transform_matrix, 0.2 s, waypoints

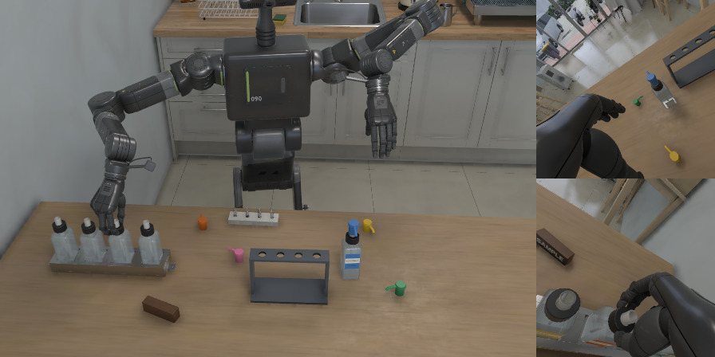R 515 -459 1022, 0 1 -100, 91 -41 0, 27, tips 11 26 124, 25 67 125, 7 69 125, -10 43 56, -22 41 51. L 407 276 1187, 0 0 -100, -100 0 0, 96, tips 15 12 123, 21 -106 124, 4 -106 125, -13 -107 122, -28 -104 102. Base. Camera 1732 -91 2014, -82 4 -57, 6 100 -2
right matrix: 0.408 0.913 -0.002 0.515 0.913 -0.408 0.005 -0.459 0.004 -0.004 -1.000 1.022; gripper: 0.027; thumb: 0.011 0.026 0.124; index: 0.025 0.067 0.125; middle: 0.007 0.069 0.125; ring: -0.010 0.043 0.056; little: -0.022 0.041 0.051
left matrix: 0.001 -1.000 -0.001 0.407 -1.000 -0.001 -0.001 0.276 0.001 0.001 -1.000 1.187; gripper: 0.096; thumb: 0.015 0.012 0.123; index: 0.021 -0.106 0.124; middle: 0.004 -0.106 0.125; ring: -0.013 -0.107 0.122; little: -0.028 -0.104 0.102
base: 0.000 0.000 0.000

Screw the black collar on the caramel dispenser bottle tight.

right matrix: 0.586 0.811 -0.004 0.514 0.811 -0.586 0.002 -0.460 -0.001 -0.004 -1.000 1.022; gripper: 0.012; thumb: 0.020 0.063 0.107; index: 0.021 0.047 0.118; middle: 0.006 0.050 0.117; little: -0.021 0.041 0.052
left matrix: 0.001 -1.000 -0.001 0.407 -1.000 -0.001 -0.002 0.276 0.002 0.001 -1.000 1.187
